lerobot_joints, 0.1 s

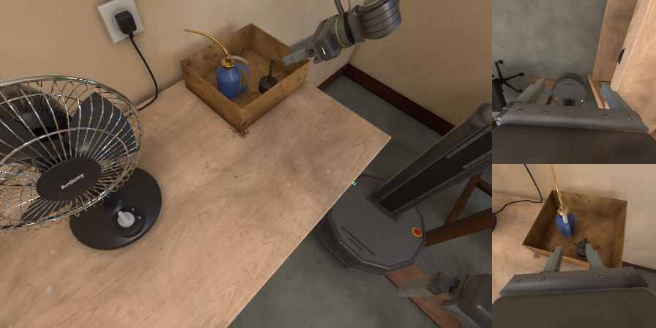R joints -24 50 131 -2 -96 90, 301 -540 1061, 25 -70 -67, -94 -34 0, 45. L joints 51 -17 61 -7 -110 22, 600 -11 1069, 0 0 -100, 0 -100 0, 110. Torso joints 902. Camera 794 -239 1463, -38 -32 -87, -71 70 5
{"right_j1.pos": -24.1, "right_j2.pos": 49.9, "right_j3.pos": 130.7, "right_j4.pos": -2.3, "right_j5.pos": -96.3, "right_j6.pos": 89.9, "right_grip.pos": 41, "left_j1.pos": 51.2, "left_j2.pos": -17.3, "left_j3.pos": 60.9, "left_j4.pos": -6.5, "left_j5.pos": -110.2, "left_j6.pos": 22.1, "left_grip.pos": 100, "t1.pos": 902.3}

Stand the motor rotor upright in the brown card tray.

{"done": true}
